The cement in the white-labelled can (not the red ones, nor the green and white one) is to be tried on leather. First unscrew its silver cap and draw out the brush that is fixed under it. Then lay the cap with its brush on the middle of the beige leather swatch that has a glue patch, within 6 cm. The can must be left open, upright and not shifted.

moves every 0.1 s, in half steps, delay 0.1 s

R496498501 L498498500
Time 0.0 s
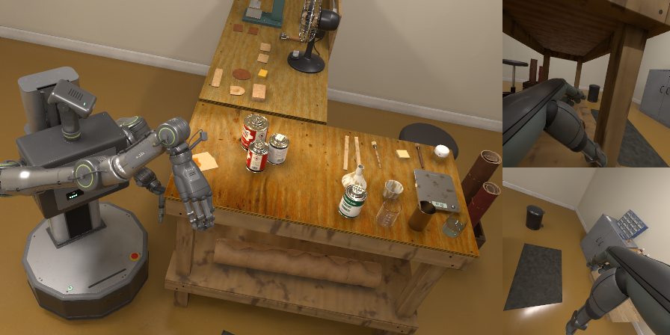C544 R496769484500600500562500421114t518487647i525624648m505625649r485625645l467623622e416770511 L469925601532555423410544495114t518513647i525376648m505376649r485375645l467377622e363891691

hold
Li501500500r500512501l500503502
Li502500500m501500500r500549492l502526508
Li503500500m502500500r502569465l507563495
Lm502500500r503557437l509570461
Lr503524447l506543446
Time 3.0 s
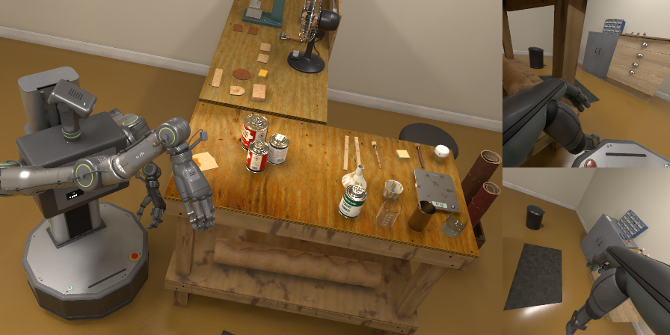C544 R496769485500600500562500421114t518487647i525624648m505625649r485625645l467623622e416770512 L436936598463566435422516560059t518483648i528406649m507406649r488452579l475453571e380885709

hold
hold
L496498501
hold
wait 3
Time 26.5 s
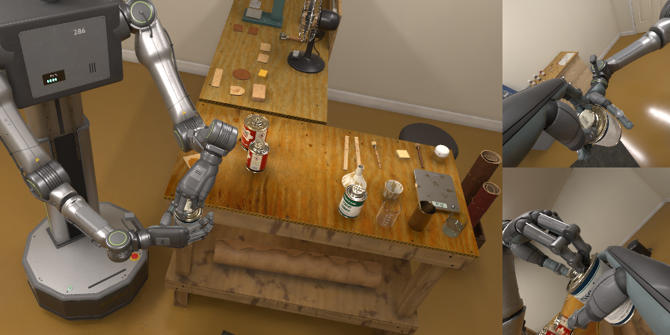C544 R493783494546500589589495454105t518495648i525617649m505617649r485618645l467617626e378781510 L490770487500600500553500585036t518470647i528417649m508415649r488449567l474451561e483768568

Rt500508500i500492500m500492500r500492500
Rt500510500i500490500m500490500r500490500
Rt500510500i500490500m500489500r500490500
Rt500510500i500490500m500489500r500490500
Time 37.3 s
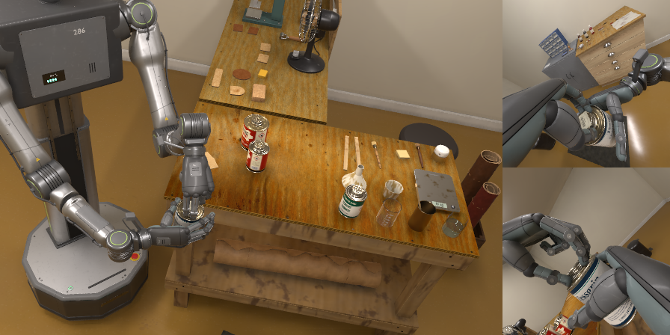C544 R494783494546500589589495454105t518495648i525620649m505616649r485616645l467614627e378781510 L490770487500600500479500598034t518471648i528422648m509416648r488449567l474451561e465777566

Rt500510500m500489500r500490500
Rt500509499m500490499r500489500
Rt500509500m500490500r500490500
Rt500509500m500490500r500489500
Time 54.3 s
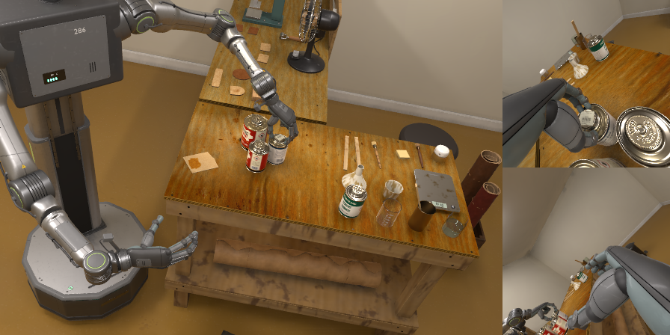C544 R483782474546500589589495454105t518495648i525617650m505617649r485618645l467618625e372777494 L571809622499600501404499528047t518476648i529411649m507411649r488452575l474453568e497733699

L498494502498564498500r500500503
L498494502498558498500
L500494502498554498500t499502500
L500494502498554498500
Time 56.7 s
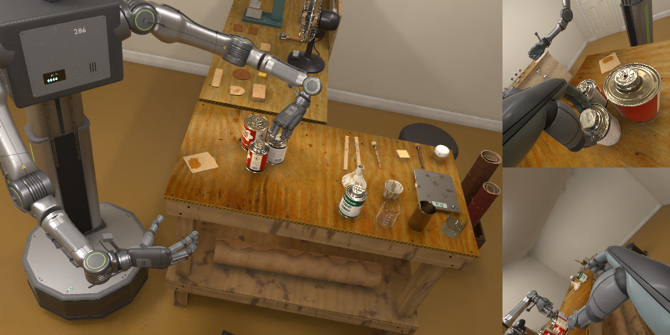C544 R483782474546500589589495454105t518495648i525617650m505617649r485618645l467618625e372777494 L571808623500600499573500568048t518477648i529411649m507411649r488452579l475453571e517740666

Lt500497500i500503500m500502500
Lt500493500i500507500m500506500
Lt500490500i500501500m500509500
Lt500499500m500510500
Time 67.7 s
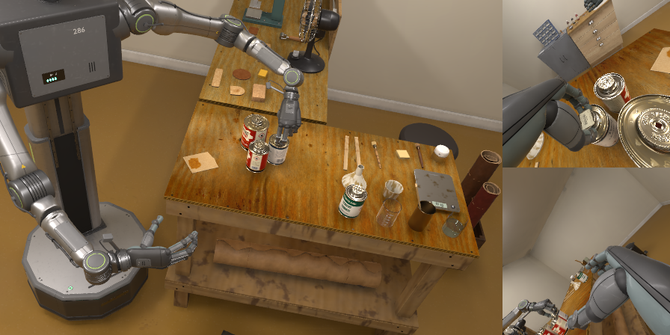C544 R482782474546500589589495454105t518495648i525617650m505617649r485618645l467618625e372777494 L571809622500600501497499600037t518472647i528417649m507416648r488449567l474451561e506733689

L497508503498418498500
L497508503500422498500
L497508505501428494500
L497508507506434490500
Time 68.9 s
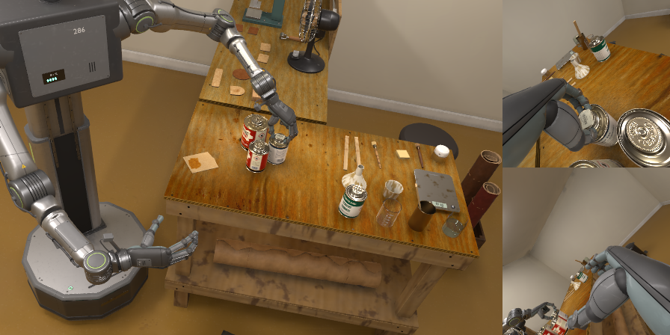C544 R483782475546500589589495454105t518495648i525617650m505617649r485618645l467618625e372777494 L571808622500600500402500521037t518471647i528417648m507416648r488449567l474451561e497734699

L497508503500416500500
R498498500 L497506503500418500500
L497508503502418500500
L496508501502432502500
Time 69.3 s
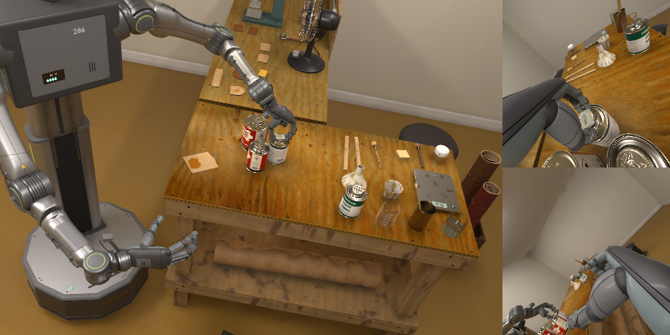C544 R483782474546500589589495454105t518495648i525617650m505617649r485618645l467618625e372777494 L571808622501600499402500481037t518471647i528417648m507416648r488449567l474451561e498745691

hold
hold
hold
hold
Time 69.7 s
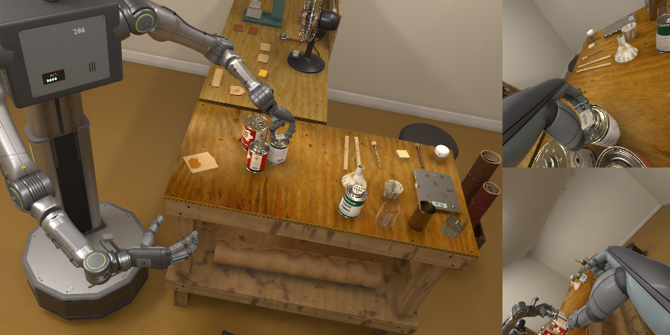C544 R483782474546500589589495454105t518495648i525617650m505617649r485618645l467618625e372777494 L571808622501600500411501454037t518471647i528417648m507416648r488449567l474451561e499752683

hold
L495492503t502476494i499511498m500513497
L495472503t502481495i499509498m500510497l500499500
L495444503t501485497i499507499m500509498
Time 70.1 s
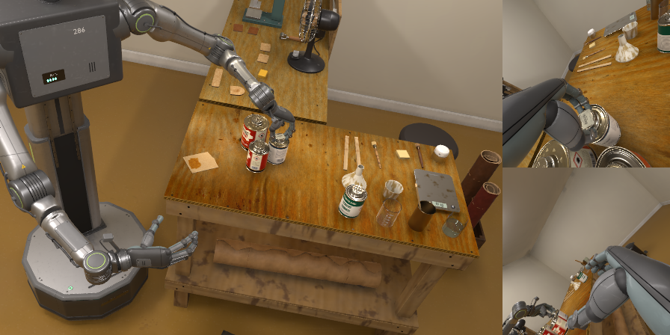C544 R483782474546500589589495454105t518495648i525617650m505617649r485618645l467618625e372777494 L571808622500600500411500454037t518471647i529416649m507416649r488449567l474451560e499752683

L496414501t500489498i499506499m500507498r500500499
L496394499t500497500i499502500m500504499l501500499
R494498499 L496384499i499501500l501500500
L496382499t500494499i499502500
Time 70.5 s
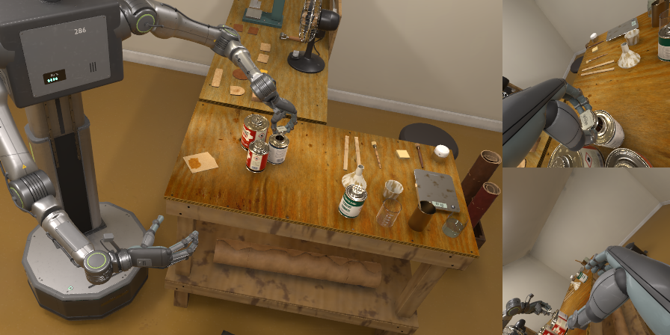C544 R483782474546500589589495454105t518495648i525617650m505617649r485618645l467618625e372777494 L571796623500600500412500453040t518474648i528416649m507416649r488449566l474450560e504743686

L496384501t500492498
L496398501t500491498m500504499
L496416501t500490498i500505499m500507499
L496444501
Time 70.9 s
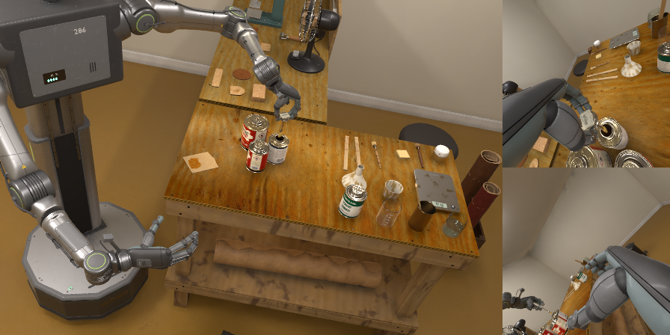C544 R483782474546500589589495454105t518495648i525617650m505617649r485618645l467618625e372777494 L571779622501600500411501453039t518473647i528416649m507415649r488449566l474450560e510724689

hold
Lt500492499i499504499m500506498
Lt500493499i499503499m500505498
Lr500500501
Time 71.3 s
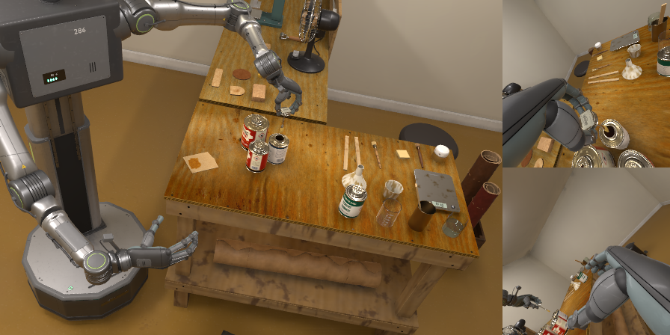C544 R483782474546500589589495454105t518495648i525617650m505617649r485618645l467618625e372777494 L571774622500600500411500454039t518474648i528417649m507416649r488449566l474450560e512715690

Lt501492499m500504499
L494496499498500500500t501491499m500505499
L480492484496504501500t501490499i499503500
L462486468493510504500t500491499r500500499
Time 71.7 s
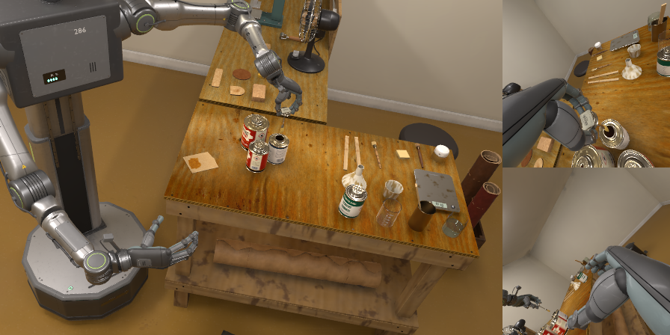C544 R483782474546500589589495454105t518495648i525617650m505617649r485618645l467618625e372777494 L571774622500600500411500453039t518474648i528417649m507416649r488449567l474450560e512715690

L437482449487518505500t500493499i500503500
L415482435483524508500
L395490434479528509500t500492498
L381502437477530509500t500491498i499504499
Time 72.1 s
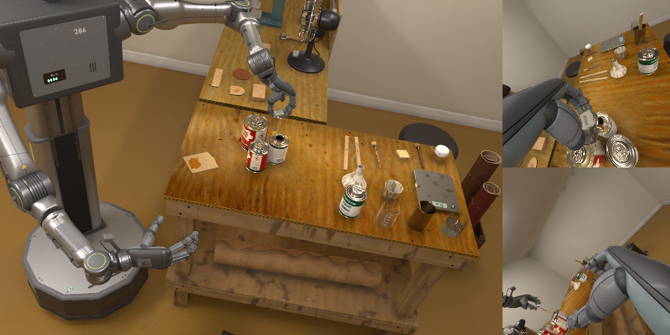C544 R483782474546500589589495454105t518495648i525617650m505617649r485618645l467618625e372777494 L561772614497600493408495462039t518473648i528416649m507416650r488449566l474450560e513712690

L374526451473532508500t500490498m500506498
L373548463470532505500i499505499m500507498
L376568479466532504500
L379582491464530504500
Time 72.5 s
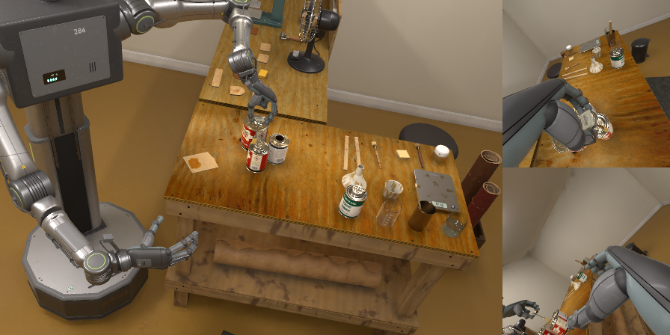C544 R483782474546500589589495454105t518495648i525617650m505617649r485618645l467618625e372777494 L542776605492598481403488480039t518473648i528417649m507416649r488449566l474450560e510710694

L381590500462530505500t501489498m500506498
L381594509460530503500
L380592515459528499500
L380588521460526495500
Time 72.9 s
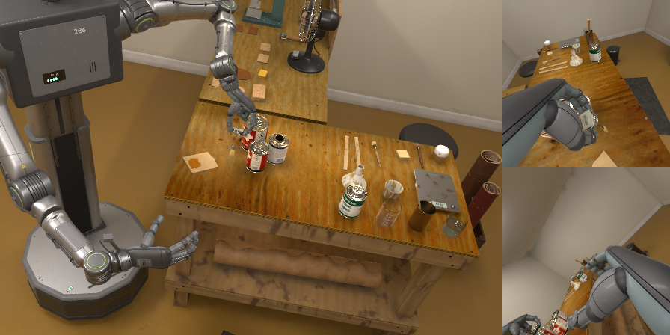C544 R483782474546500589589495454105t518495648i525617650m505617649r485618645l467618625e372777494 L524790603486592463401484499039t518473648i528417649m507416649r488449566l474450560e497719706

L381580525463524490500
L383574527466522487500
L397568524470518486500
L412564518476512485500
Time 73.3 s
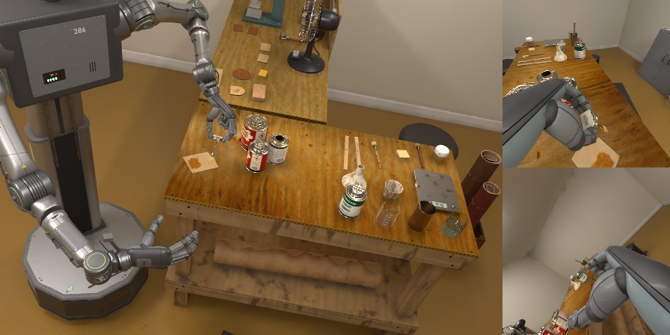C544 R483782474546500589589495454105t518495648i525617650m505617649r485618645l467618625e372777494 L506803605484584448402491515039t518473648i528417649m507416649r488449566l474450560e469736718

L433560511483508488500
L452554507488504491500
L471546509492502494500
L487540515
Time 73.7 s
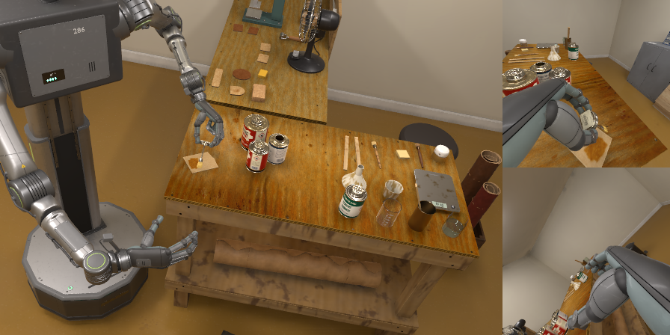C544 R483782474546500589589495454105t518495648i525617650m505617649r485618645l467618625e372777494 L496812607487579441402499520039t518473648i528417649m507416649r488449566l474450560e442749719

L497534523
L502530526t500493499i500502500m500504499
L502530526
L502530526
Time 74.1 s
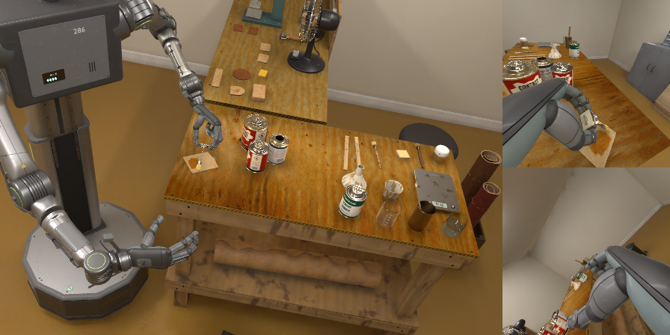C544 R483782474546500589589495454105t518495648i525617650m505617649r485618645l467618625e372777494 L495817609488579440402500521039t518473648i528417649m507416649r488449566l474450560e435751719

L501534524i499503499
L503534522
L502536518
L502536516
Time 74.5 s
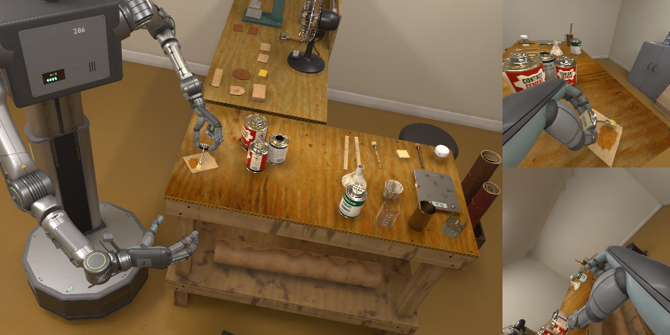C544 R483782474546500589589495454105t518495648i525617650m505617649r485618645l467618625e372777494 L496823614487579440402500521040t518474648i528416649m507416650r488449566l474450560e434752719

L501536512
L501536512
L500526508
Lt500491498m500505498
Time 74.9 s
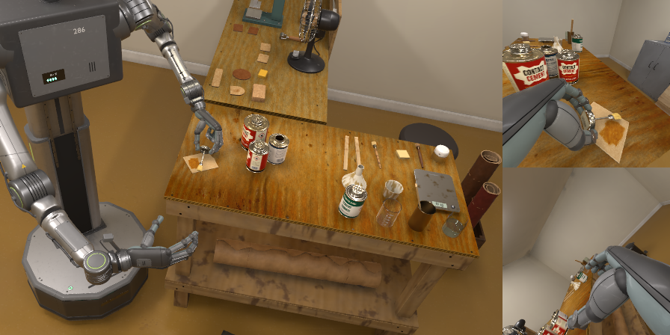C544 R483782474546500589589495454105t518495648i525617650m505617649r485618645l467618625e372777494 L497830616487579440402500521039t518474648i528417649m507416649r488449566l474450560e431754717

Lt500493499
Lm500505499
hold
Lr500500501
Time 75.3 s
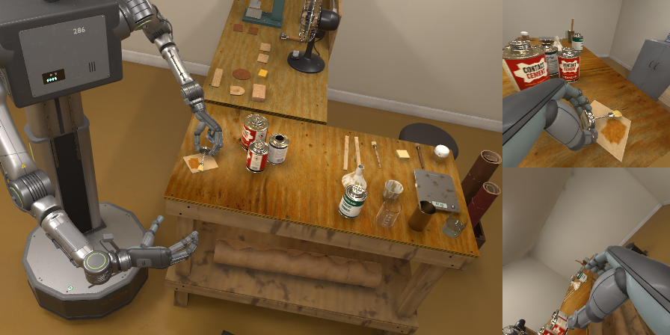C544 R483782474546500589589495454105t518495648i525617650m505617649r485618645l467618625e372777494 L497831616487579440402500521039t518473648i528417649m507416649r488449566l474450560e431755717

Lt499494499i500501500m500504499
L498500500t500498500m500501500r499500500
L496502501t500501500i500499500m500499500r500500499
hold
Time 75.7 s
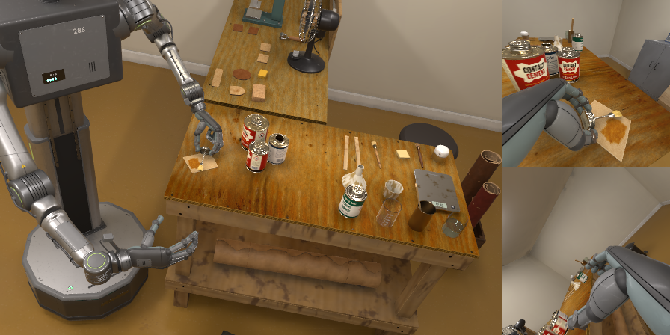C544 R483782474546500589589495454105t518495648i525617650m505617649r485618645l467618625e372777494 L497831616487579440402500521040t519474648i528417649m507416650r488449567l474450560e431755717

Lt500501500i500499500m500499500
Lt500501500i500499500m500499500
L498494500t500503500i500497500m500497500
L500480508t500506500i500493500m500493500r500501502l500501502
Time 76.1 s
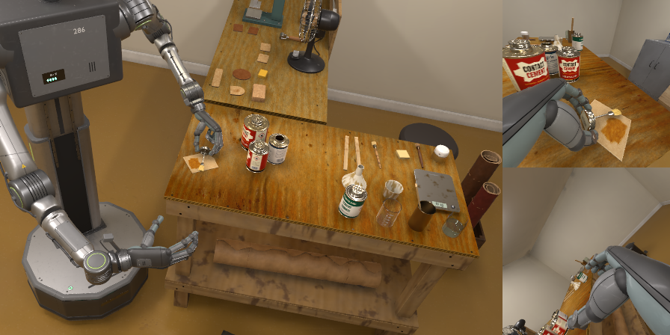C544 R483782474546500589589495454105t518495648i525617650m505617649r485618645l467618625e372777494 L496831616487579440402500521042t519475648i528416649m507414650r488449566l474450560e430755716

L502462516t500509500i500490501m500491500r500504504l501504504
L504436528t499510500i500489501m500490500r500502507l500501505
L504412534t499511500i500489500m500490500r500501504l501503505
L503396530t500511500i500489500m500489500r500500503l501501506
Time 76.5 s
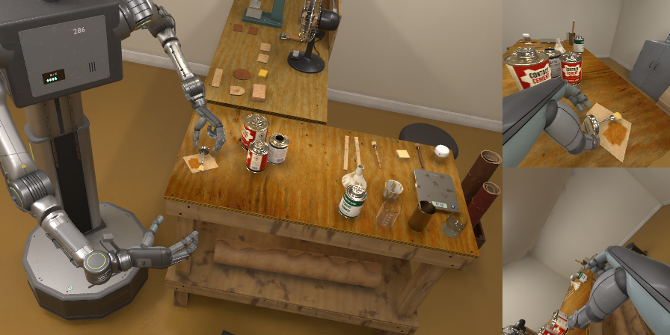C544 R483782474546500589589495454105t518495648i525617650m505617649r485618645l467618625e372777494 L497825619487579440402500521065t518486648i528403650m507403650r488452572l474452565e433750720

L501390522r500500502
L499390515i500496500r500500502
L498392509r500500502
L497394505r500500502l500500501
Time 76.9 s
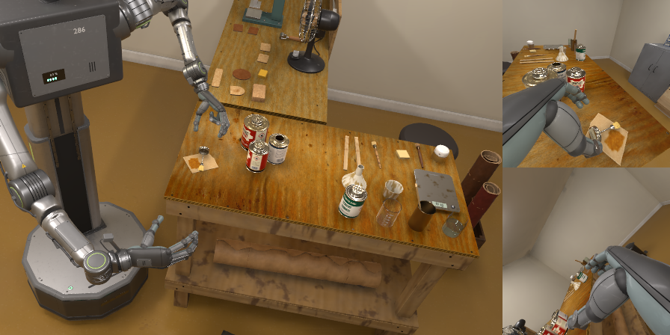C544 R483782474546500589589495454105t518495648i525617650m505617649r485618645l467618625e372777494 L498808623487579440402500521083t518495648i528394650m507394650r488452575l475454570e446729728

L497400503r500500503
L497406503
L496426501
L496452499
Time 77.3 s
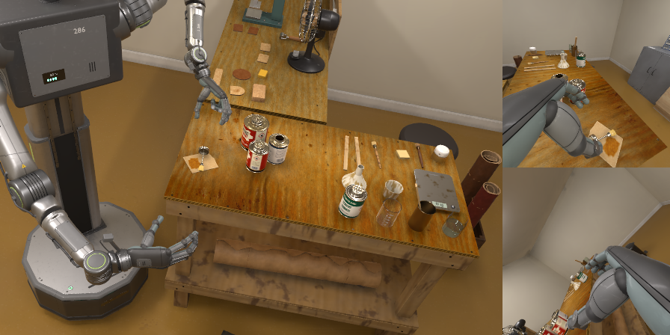C544 R483782474546500589589495454105t518495648i525617650m505617649r485618645l467618625e372777494 L498793624487579441402500521083t518495648i528394650m507394650r488452578l474454571e464703729

hold
hold
hold
hold
